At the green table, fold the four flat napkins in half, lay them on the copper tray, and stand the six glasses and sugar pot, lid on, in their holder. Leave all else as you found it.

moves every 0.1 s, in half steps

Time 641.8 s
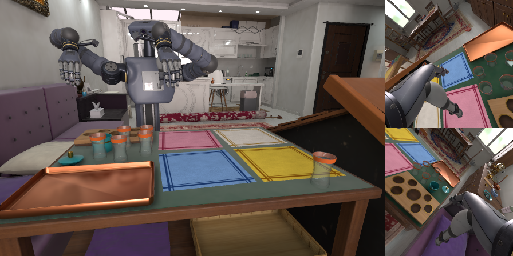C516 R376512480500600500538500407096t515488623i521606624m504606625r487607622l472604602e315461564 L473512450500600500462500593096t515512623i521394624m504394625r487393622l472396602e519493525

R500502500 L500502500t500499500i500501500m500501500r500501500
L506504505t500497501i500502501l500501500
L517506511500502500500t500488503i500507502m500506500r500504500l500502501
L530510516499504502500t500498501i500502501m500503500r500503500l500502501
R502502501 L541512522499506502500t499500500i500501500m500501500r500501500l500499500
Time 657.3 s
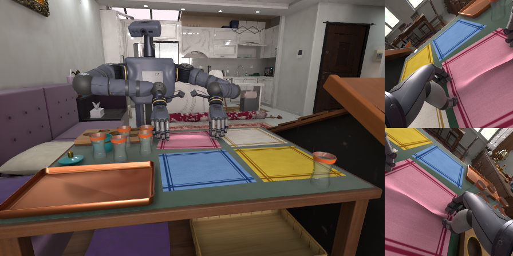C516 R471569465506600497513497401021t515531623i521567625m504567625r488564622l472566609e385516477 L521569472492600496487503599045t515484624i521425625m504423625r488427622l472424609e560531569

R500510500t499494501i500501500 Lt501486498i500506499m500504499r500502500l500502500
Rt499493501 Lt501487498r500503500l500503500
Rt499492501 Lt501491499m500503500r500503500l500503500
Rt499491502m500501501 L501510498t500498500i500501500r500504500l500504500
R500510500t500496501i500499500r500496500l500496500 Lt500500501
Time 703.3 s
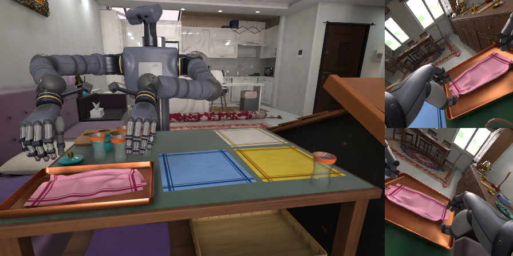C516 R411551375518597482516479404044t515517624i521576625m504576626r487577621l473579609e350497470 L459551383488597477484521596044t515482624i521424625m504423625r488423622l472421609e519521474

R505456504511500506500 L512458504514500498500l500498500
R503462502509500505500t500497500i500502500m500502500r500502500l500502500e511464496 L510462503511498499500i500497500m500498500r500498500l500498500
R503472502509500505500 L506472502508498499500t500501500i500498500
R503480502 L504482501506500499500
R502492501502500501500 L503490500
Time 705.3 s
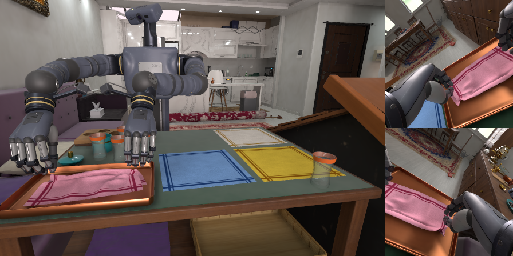C516 R414557364513599499516497401004t516539622i521556624m504559624r487562622l472564609e376502463 L459557374489599495484503599002t516458621i521443624m504440625r488438622l472436610e504515470

R503530490m500502501 L499530492i500496502
R501528496 L498524496
R498526499 L500524500
R500526500 L499524502
R498522499 L499524502
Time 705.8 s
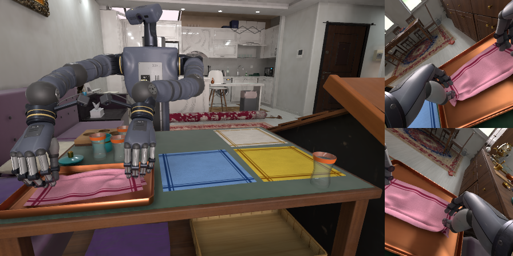C516 R414565363512599500516498401014t515532624i521561625m504561625r487562622l472564609e383506462 L459565373489599496484502599014t515468624i521438626m504438625r488438622l472436610e500517470

R500520500 L499522502
R500516500 L500516503
R502512501 L500510500
L500506500
hold
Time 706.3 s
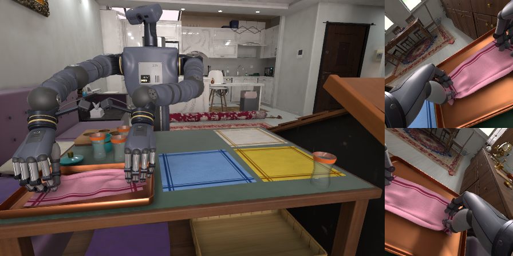C516 R414568363512599500516498401014t515532624i521561625m504561625r487562622l472564609e384508463 L459568374489599496484502599014t515468624i521438626m504438625r488438622l472436610e499518471

hold
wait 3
L500504500
hold
R501504498 L500504500
L500504500
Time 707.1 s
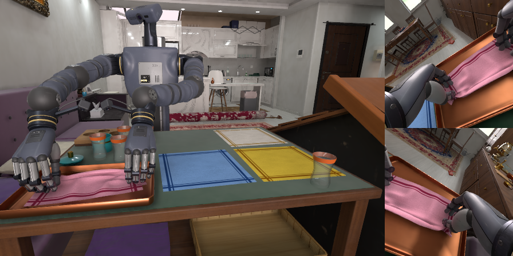C516 R414568363512599500516498401014t515532624i521561625m504561625r487562622l473564609e384508463 L459568374489599496484502599014t515468624i521438626m504439625r488438622l472436610e499518471

L500506500
R498502499
hold
R500504500t500497500i500503500m500503500r500503500l500503500 Lt500503500i500498500m500497500r500498500l500497500
R499506502 L499504502
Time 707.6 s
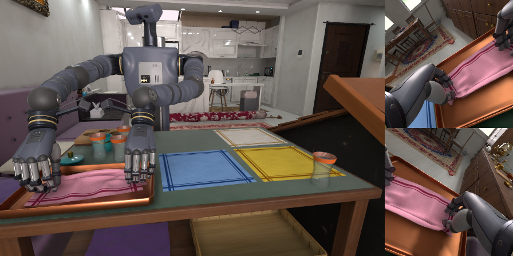C516 R414568363512599500516498401017t515531624i521562625m504563625r487563622l473565609e384508463 L459568374489599496484502599016t515468624i521438626m504438625r488437622l472435610e499518471

R498504503t500496500i500504500m500504500r500503500l500503500 L499504504t501505500i500497500m500495500r500497500l500497500
R501504506t500497500i500503500m500504500r500503500l500503500 L499504507t501507500i500496500m500494501r500496500l501497500
R501504506t500496500i500504500m500505500r500504500l500504500 L499504507t501507500m500494501l501497500
R499502504t500496500i500504500m500506500r500504500l500504500 L499506504t500509500i500496500m500492501r500496500l500496500
R499502504t500495500i500504500m500506500r500503500l500504500 L499506504t500508500i500496500m500492500r500496500l500496500
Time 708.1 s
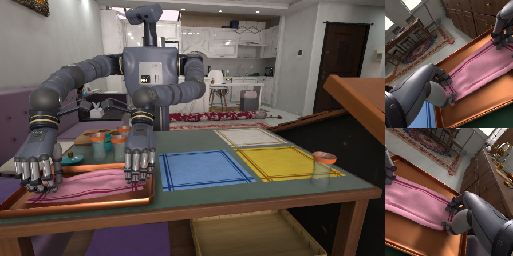C516 R414568364512599500516498401028t515526624i521568625m504569625r487569622l473571609e380508463 L459568375489599496484502599029t515476624i521432626m504431625r488432622l473430610e501520471

R498504506t500495500i500504500m500506500r500504500l500504500 L501504506t500509500i500495500m500491500r500495500l500495500
R498502506t500496500i500504500m500503500r500504500l500504500 L501504506t500509500i500495500m500491500r500495500l500495500
R501502506t500494500i500505500m500505501r500505500l500504500 L499506504t500509500i500495500m500492500r500496500l500495500
R499502504t500494500r500504500l500504500 L499504504t499509500i500494500m500492500r500495500l500494500
R499502504t500494500i500504500m500504500r500505500l500505500 L499504507t499509501r500496500
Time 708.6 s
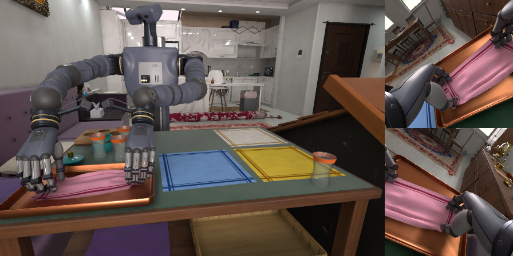C516 R414568366512599500516498401042t515519624i521575625m504576625r487575622l473577609e376507463 L458568377489599496484502599050t515486624i521424626m504419625r488424622l473421610e503521472

R499504504i500503500m500504500 L499504507t499509500i500495499m500494500r500494500l500495500
R498504506t500496500i500505500m500506500r501504500l500504500 L501504506i500497500m500501501r500496500
R498504506m500506500r501503500l500503500 L499504504t500506500i500495500m500500501r500495500l500495500
R501504506t500495500i500505500m500508500r500505500l500505500 L499504504m500501500
R501502506t500495500 L499504507t500505500i500495500m500498500r500495500l500496500
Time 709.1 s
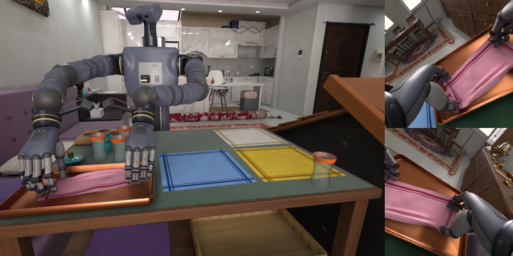C516 R414568368512599500516498401054t515513624i521581625m504584625r488582622l473584609e373507464 L458568379489599496484502599063t515495624i521418625m504417625r488417622l472414610e505522472

R498504506t500492500i500505500m499508500r500505500l500503500 L499504507m500497500
R498504506l500503500 L499504504t499502500m500498500
Rt500497500 Lt499500500
Rt500498500m500502501 Lt500495500i500502500m500501500r500506500l500506500
Rm500500501 Lt500487500i500505500m500503500
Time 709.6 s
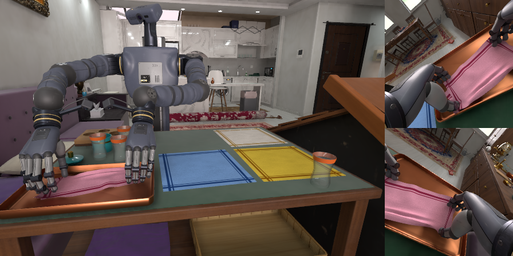C516 R413568369512599500516498401064t515508624i521585625m504589625r488586622l473588609e370507464 L458568380489599496484502599064t515494624i521416626m504415625r488417622l472417610e506522472

Lt501481500i500509500m500505500l500504499
Rt501500500m500499500 Lt500485500m500505500r500504500l500503499
Rt500502500i500498500m500501500r500497500l500497500 Lt500492499i500506499m500506499r500506500l500505500
Rt500508500i500495500m500498500r500496500l500495500 Li500504500m500506500r500508500l500507500
Rt500514499i500492500m500496500r500496500 Lt499500500i500503500m500505500r500507500l500507500
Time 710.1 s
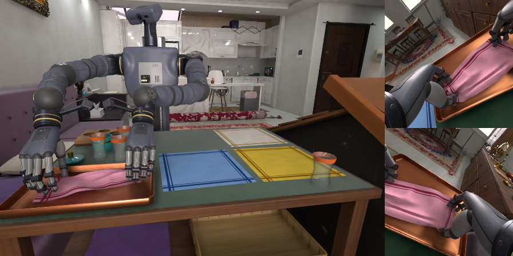C516 R413568369512599500516498401058t515512624i521582625m504588625r488583622l473584610e370507464 L458568380489599496484502599038t516478623i521426625m504424625r488427622l472425609e506522472

Rt501513499i500493500m500495500r500497500l500497500 Lt499501500r500505500
Ri500495500m500495500r500495500l500496500 Lm500503501r500504500l500504500
Rt500502500i500496500m500495500r500494500l500494500 Li500501500
Rm500495500r500494500l499494500 Lt500501501m500502500r500502500l500502500
Rt499498500r500495500l499495500 Li500501500l500502500
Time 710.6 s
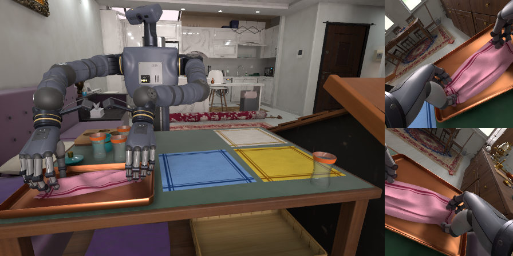C516 R413568369512599500516498401041t516521624i521574625m504581625r488575622l472577609e370507464 L458568379489599496484502599036t515479624i521428625m504428625r488432622l472430609e506522473

Ri500499500m500497500r500496500 Lr500501500
Rl500498500 Li500501500m500501500r500502500l500502500
L500504500
Li500501500m500501500
Rl500499500 Lm500501500r500501500
Rt500499500 Li500501500l500501500
hold
R500500500r500499500 L500500500t499500500m500501500
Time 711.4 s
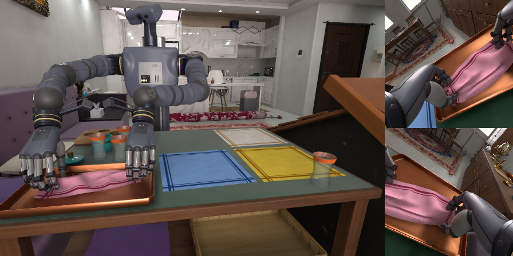C516 R413568369512599500516498401042t515519624i521574625m504579625r488572622l472573609e371507464 L458568380489599496484502599034t515478624i521430625m504429625r488435622l472433609e506522472

R500494500 L500494500
R500488497t500499501 L501488498r500501500
R500482497t500495501i500506500m500501500r500509500l500509500 L501482498t500502500i500496500m500495500r500490500l500490500
R501478498500498500500t500490500i500512500m500507500r500513500l501512500 L501478498t501511500i500488500m500487500r500482500l499482500
R501476498t500496500i500506500m500502500r500508500l500508500 L501476498t501503500i500496500m500495500r500491500l500491500
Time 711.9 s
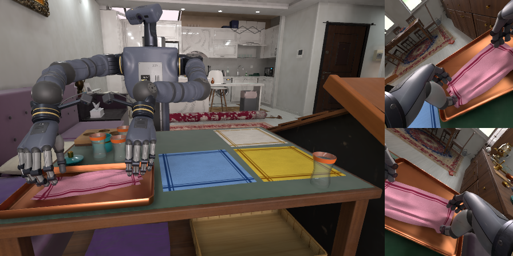C516 R414563368512599500516498401055t515512624i521582625m504582625r488581622l473583610e370505464 L458563379489599496484502599047t515484624i521422625m504422625r488422622l471420610e507521472

R503474500t500494500i500505500m500504500r500507500l500505500 L503474500502500501500t500509500i500491500m500492500r500490500l501490499
R504470501t500499500i500499500m500499500r500501500l500501500 L506470499t500503500i500498500m500498500r500497500l501498500
R509460502499500502500 L514462501t500504500i500496500m500496500r500496500l500496500
R516452502t500504500i500497500m500497500r500497500l500497499 L522452502t500498500i500502500m500501500r500502500l500502500
R518450504t501509500i500496500m500499500 L526448503498500499500t500498500
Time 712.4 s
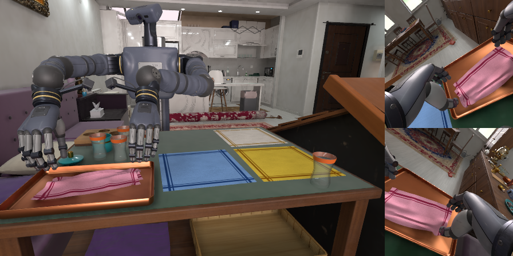C516 R416552369511599500516498401054t515512624i521581625m504581625r488582622l473583609e369500464 L462552379489599496484502599053t515487624i521419625m504419625r488419622l472417609e510517471

R519448505500500503500t500503500m500497500r500497500 L526450503t500496500i500504500m500504500r500504500l500503500
R518454504t500507500i500496500r500497500l500498500e505464497 L523454503501498498500t500490499i500504500m500502500l500502500
R516460502t501516497i500491499m500494499r500497500l500497500 L519460502t500497500i500502500m500503500r500502500l500503500
R510470503t500502500i500499500m500499500 L514470501501500498500t500494500i500504500
R509480502t500495500m500499500 L512480502t500503500i501500500
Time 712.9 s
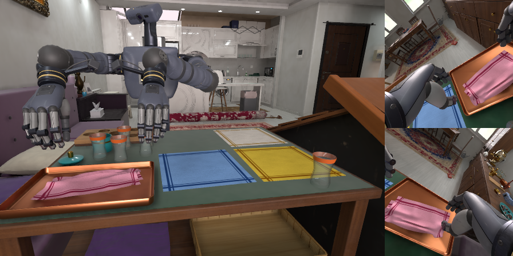C516 R420541370510599500516498401037t516524623i521574625m504577625r488578622l473580609e370493463 L468541380490599497483502599041t515480624i521424625m504423625r488422622l472421609e514512471

R504490501m500500501 L506490499
Li500499500
L500502500
hold
R502502501 L502502501
R512504504 L513504506
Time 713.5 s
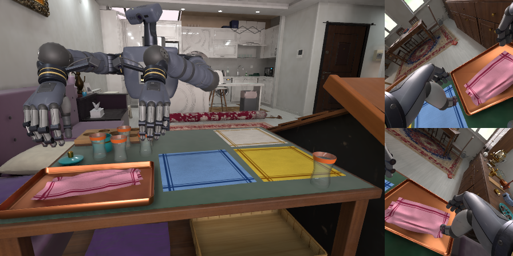C516 R421540370510599500516498401045t515517624i521577625m504577625r488578622l473580609e370492463 L468540380490599497483502599045t515483624i521424625m504423625r488422622l472421609e515511471

R527504508 L527504508
R543504514 L541504512e543500511
R554504519499498502500m500501500 L552504518498500499500i500499500l500499500
R563506524 L564506522
R570506525e532484495 L570506525500498500500
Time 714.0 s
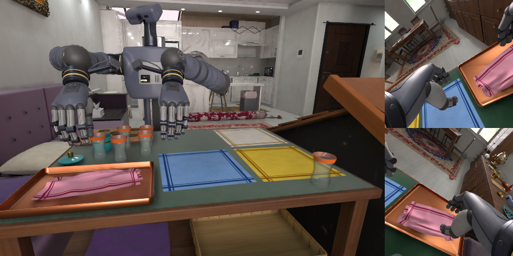C516 R432541374510600500517498402045t515517624i521577625m504577625r488578622l473580609e374491462 L480541384491599496483503599045t515483624i521423625m504423625r488422622l472420609e527514475

R574506526e538486494 L573506524
R576506527499498502500t500499501l500501500e541492494 L573508524501500498500t500501500m500499500
R574506526 L573508524501500498500
R571506526i500501500 L573506524
R571508526 L573506524500498500500
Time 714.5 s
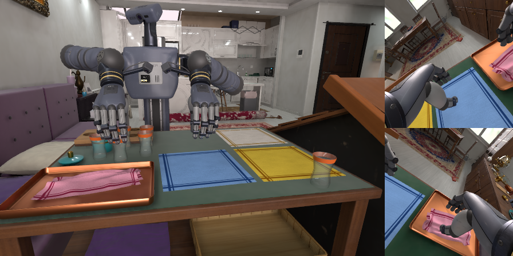C516 R455542382509600499518498402047t515516625i521577625m504578625r488578622l473581609e386490462 L503542392492600496482502598046t515484624i521423625m504422625r488422622l472420609e543516483

R574508526500498500500r500501500 L573506524i500499500r500499500
R574506526 L573508524
R571508526499498502500 L570510525501500498500e547492537
R566516527 L564516525500498497500
R559526526 L557524525
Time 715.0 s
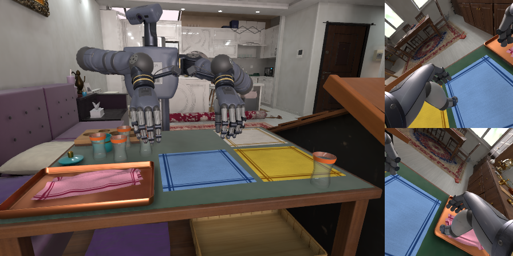C516 R475545389508600499520497402047t515516625i521578625m504578625r488579622l473581609e400492462 L522545399493600495481503598047t515484624i521422625m504422625r488421622l472420609e556517494

R548534523e533536506 L544534522e519502518
R535540520 L531540519501500498500e520508526
R523548516500500503500 L520548516e517512524
R519550515 L514550514
R514544511 L510544510
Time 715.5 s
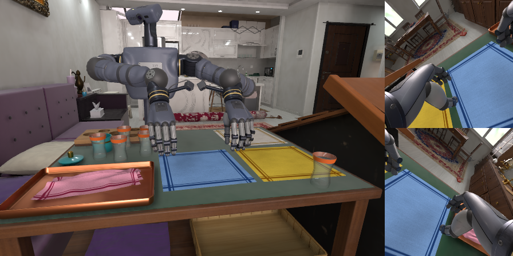C516 R483557394507600499520498402047t515516625i521578625m504578625r488579622l473581609e407500464 L529557404493600496481503598047t515484624i521422625m504422625r488421622l472420609e562520502

R509538507e505530507 L505538507
R505536504e506526505 L502536504
R502536501 L502536501
R500532500 L502532501
R500528500 L500526500
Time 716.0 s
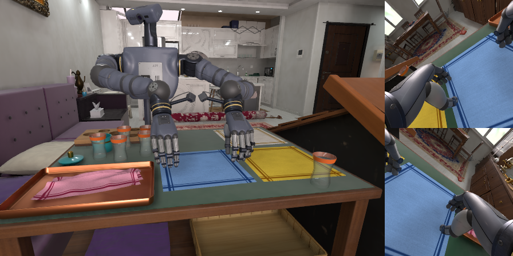C516 R484566395507600499520498402047t515516625i521578625m504578625r488579622l473581609e410507466 L530565404493600496481503598047t515484624i521422625m504422625r488421622l472420609e562524504

R500522500 L500522500
R500514500 L499516502
R500508500 L499510502
hold
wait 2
R499504502 L498502499
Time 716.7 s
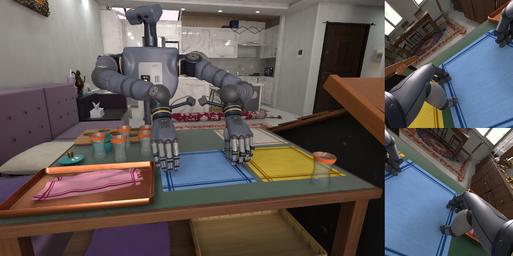C516 R484568395507600499520498402047t515516625i521578625m504578625r488579622l473581609e410509466 L530568404493600496481503598047t515484624i521422625m504422625r488421622l472420609e561525504

R500506500 L498504499
R500506500 L500506500
R500506500 L500506500
R500508500 L500506500
R500508500 L500506500
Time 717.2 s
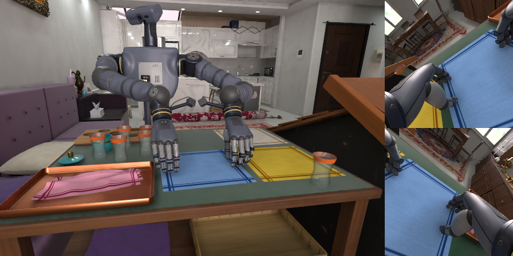C516 R484569395507600499520498402047t515515625i521578625m504578625r488579622l473581609e410510466 L530569404493600496481503598047t515484624i521422625m504422625r488421622l472420609e561525504

L500508500
Rt500500499 L500510500
Lt500501501
hold
R501508498
Rm500501500 L500510500
R500508500t500505500i500495500m500495500r500495500l500493500 Lt500495500i500505500m500505500r500506500l500505500
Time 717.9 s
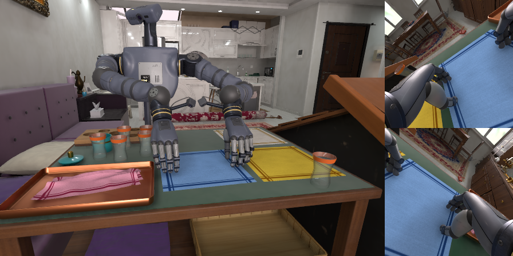C516 R484569395507600499520497402047t515515624i521578625m504578625r488579622l473581609e411510466 L529569404493600496481503598047t515484625i521422625m504422625r488421622l472420609e561525504

Rt500505501
Rr500495500l500494500 Li500505500m500505500r500506500
R500510497t500504500i500496500m500495500r500495500l500495500 Lt501494500i500505500m500505500r500506500l500505500
Rt500505500i500496500m500495500r500495500l500494500 L501508498i500505500m500505500r500506500l500505500
Rt500506500i500496500m500495500r500495500 Lt501494500i500505500m500505500r500506500l500505500
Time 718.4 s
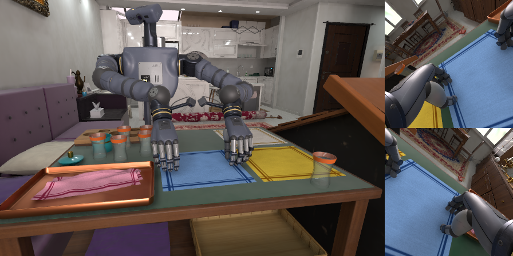C516 R484569395507600499520498402038t514517625i521571625m504570625r488571622l473571609e411510466 L529569405493600496481503598036t515481625i521430625m504430625r488431622l472428609e561525504

Ri500496500m500495500r500495500l500495500 Lt500493499i500505500m500505500r500506500l500505500
R498508496t501501500i500496500m500495500r500495500l500495500 Lt500493499i500505500m500505500r500506500l500505500
Ri500496500m500495500r500495500 Lt500493499i500505500m500505500r500506500l500505500
Ri500496500m500495500r500495500l500496500 Lt500494500i500505500m500505500r500506499l500506500
Ri500496500m500495500r500495500l500496500 Li500506500m500505500r500506499l500506500
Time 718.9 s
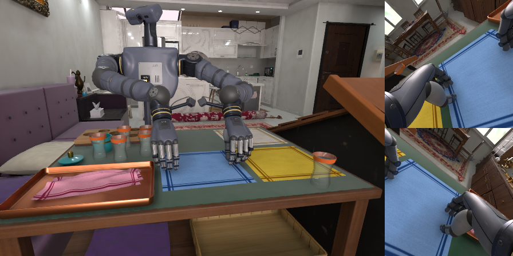C516 R484569395507600499520498402031t515517625i521564625m504562625r488563622l473564609e411510466 L529569404493600496481503598023t515476624i521438626m504438625r488440622l472436609e561525504

Ri500496500m500495500r500494500l500496500 Lt500494500i500506500m500505500r500506500l501506500
Ri500496500m500495500r500494500l500496500 Lt500492500i500506500m500505500l501506500
R500510497i500495500m500495500r500494500l500496500 Lt500492500i500506500m500505500r500505500l500506500
Ri500495500m500494500r500494500l500496500 Lt500497499i500506500m500505500r500506500l500506500
Ri500495500m500494500r500494500l500496500 Lt500499499i500506499m500505500r500506500l500506500
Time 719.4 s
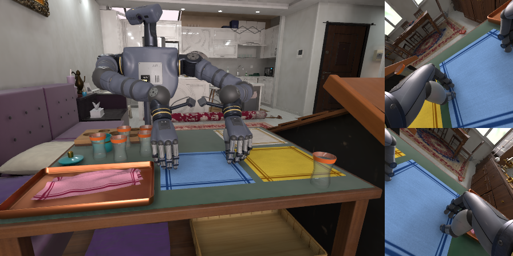C516 R484569395507600499520498402024t515517625i521558625m504555626r488554622l473557609e411510466 L529569404493600496481503598009t515470625i521447626m504446625r487449622l472445610e561525504

Ri500495500m500494500r500494500l500496500 Li500507498m500505500l500506500
Ri500495500m500494500r500495499l500496500 L501508498m500505500
Ri500495500l500496500 L501510498t500497500i500501500m500501500
Ri500495499l500496500 Lt502482495i499505498m500503498r500501500
Rt500509499l500497500 Lt504467488i498513494m500507496
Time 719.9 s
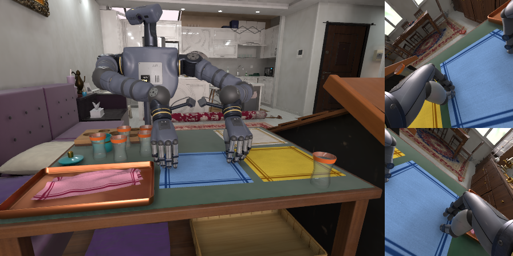C516 R484569395507600499520497402016t515517625i521549625m504547625r488547621l473550609e411510466 L529569404493600496481503598000t515463623i521454624m504452624r488453622l472451610e561526504

Rt501524496i499492497m501495498 Lt505461480i498519490m501510494
R500508500t503538488i498486493m501491495 Lt505467482
Rt504541482i497481490m501489494 L500508500i496521489m500508496
R500506500t504531485i498482491 Lm499508496
R500502500t500495504i500501501m500505503 L500504500t505470483i497522488
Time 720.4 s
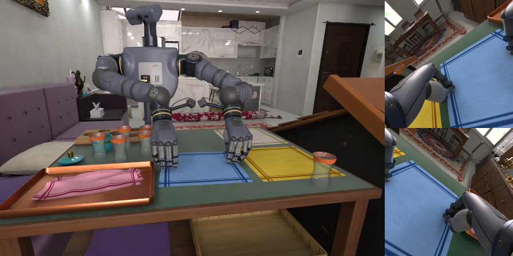C516 R484570395507600499520497402000t515540621i521547624m505542623r488547621l473549609e411510466 L529570404493600496481503598000t515457622i522452625m506455623r488453622l472451610e561526504

Rt500498504 Lt505469483m498508496
R501504498t500501503m499504502
Rt500505500 Lt505470483m500509496
Rt500506500 L501504498
Rt500507499
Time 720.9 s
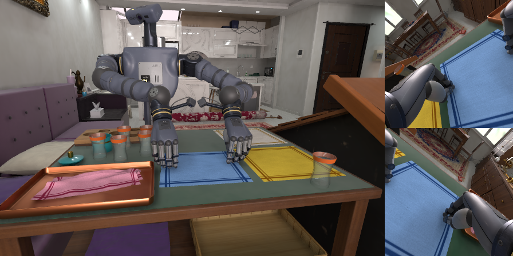C516 R484569395507600499520498402000t515539625i522549625m504546625r488547621l473549609e411510466 L529569404493600496481503598000t514456621i521452625m504456624r488453622l472451610e561526504

Ri499499499m500503500r500502500l500501500 Lt506470484
R500504497t500497499i500507500m500513500r500508500l499508500 L501500498t505474486i497519490m501506496r500499500l500499500
R500498497t500497499i500508501m500510500r500506500 L501496498t503485495i498510496m501499499r500497500l500497500
R500492497t500492499i500507500m500511500r500509500l500509500 L500490500t501506501i500491501m500489501r500488500l500489500
R500488500t500487500i499512500m500512500r500511500l500511500 L498486499t500520503i500485500m499475503r499476502l499480501
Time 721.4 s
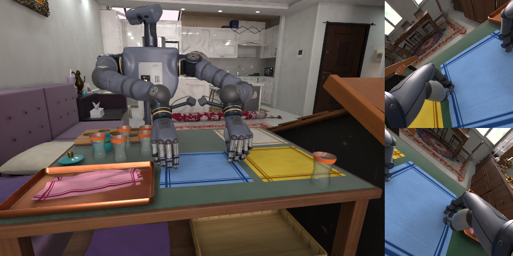C516 R484568395507600499520498402008t515536624i521558626m504559625r488556621l472559609e410509466 L530568404494600496480503598000t515458623i521448626m505449624r487446622l472444610e561525504

R500492503t500480500i499517499m500514500r500520501l500516501 L498490499t500527502i501474500m499472502r500477500l500477500
R500498503500502500500t500476500i500524499m500522500r500522501l499522501 L498496499500502500500t500530501i500470499m499474500r501478500l501477501
Rt500477500i500523500m500517501r500524500l500523500 Lt500523500i500477500m500479499r501479499l500477498
R500500500500502500500m500517500r500517500l501515499 L500500497500502500500i500485499m500485499r500484499l501485498
R499500502500502500500 L500502497500504500500i500493499
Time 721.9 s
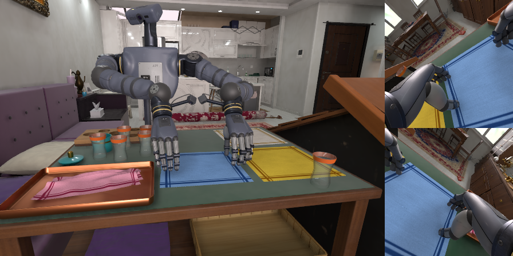C516 R484567395507600499518498402066t515506624i521588626m504586626r488588622l473588609e410508466 L529566404493600496482503598067t515494625i521413626m504412625r488412622l472410609e561525504

R500502503500502500500l500504499 Ll501497499
R499502502500504500500 L501502498500502500500m500499500l500499500
L500500497
R502502501500502500500 L500500497500502500500
hold
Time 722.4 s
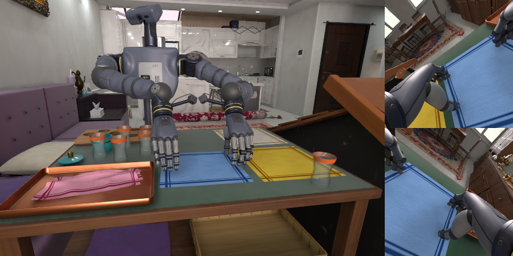C516 R484567396507600499516498401070t515504624i521589626m504589625r488590622l472592608e410508466 L529566403493600496484503599070t515496625i521411625m504411625r488410621l472409608e561524503

R500502503500502500500 L498502499500502500500
hold
R499502502500502500500 L500502497500502500500
hold
R500502500500502500500 L500500500500502500500
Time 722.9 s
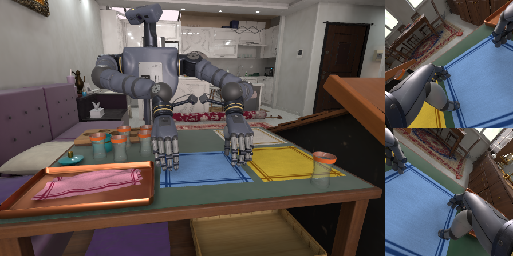C516 R484567396507600499514498401070t515504624i521589626m504589625r488590622l472592608e410508466 L529566402493600497486503599070t515496625i521411625m504411625r488410621l472409609e561524503

R500502500501504498500 L500500500500504500500
R500502503 L500502497
R500502503500502500500 L500504497502502501500
R499504502
R500508500500502500500 L500506500
